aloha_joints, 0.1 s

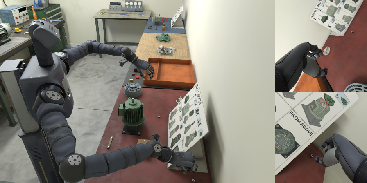R joints 57 71 -69 90 34 -35 50, 639 -481 76, 33 -15 -93, 94 -9 34, 13, tips 15 27 124, 15 66 125, 6 44 74, -10 40 66, -22 39 60. L joints 82 60 -81 103 74 -40 -3, 620 222 175, 36 0 -93, -66 71 -25, 46, tips 15 -16 124, 21 -77 126, 4 -78 125, -13 -78 122, -28 -80 109. Torso joints 694. Base. Camera 299 -1021 873, 17 83 -54, 98 -21 -1
[1.428, 1.048, -1.415, 1.795, 1.287, -0.703, -0.045, 0.48, 0.015, -0.016, 0.124, 0.021, -0.077, 0.126, 0.004, -0.078, 0.125, -0.013, -0.078, 0.122, -0.028, -0.080, 0.109, 0.997, 1.239, -1.203, 1.564, 0.588, -0.614, 0.866, 0.14, 0.015, 0.027, 0.124, 0.015, 0.066, 0.125, 0.006, 0.044, 0.074, -0.010, 0.040, 0.066, -0.022, 0.039, 0.060, 0.694, 0.000, 0.000, 0.000]

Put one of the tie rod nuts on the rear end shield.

[1.427, 1.047, -1.415, 1.793, 1.288, -0.703, -0.046, 0.48, 0.016, -0.016, 0.124, 0.021, -0.077, 0.126, 0.004, -0.078, 0.125, -0.013, -0.079, 0.122, -0.028, -0.080, 0.109, 1.100, 1.200, -1.286, 1.414, 0.965, -0.540, 0.474, 0.14, 0.015, 0.026, 0.124, 0.015, 0.067, 0.125, 0.006, 0.044, 0.074, -0.010, 0.040, 0.065, -0.021, 0.039, 0.060, 0.694, 0.000, 0.000, 0.000]
